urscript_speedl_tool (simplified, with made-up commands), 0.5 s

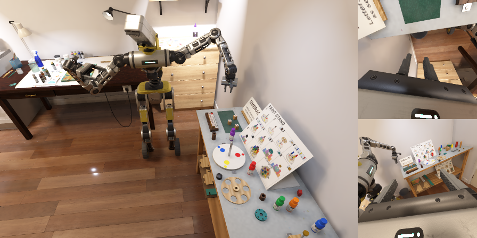R -507 568 1107, 96 19 -22, -23 3 -97, 110. L 362 819 1285, 7 97 25, -96 0 29, 31. Base. Camera 983, -1 65 76, 100 2 0

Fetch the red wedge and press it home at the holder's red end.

right: speedl(in_tool([0.000, 0.000, 0.000, 0.00, 0.00, 0.00]), a=5)
right: rq_move(0)
left: speedl(in_tool([0.000, 0.000, 0.000, 0.00, 0.00, 0.00]), a=5)
left: rq_move(183)
set_base([0.100, 0.000, 0.004])
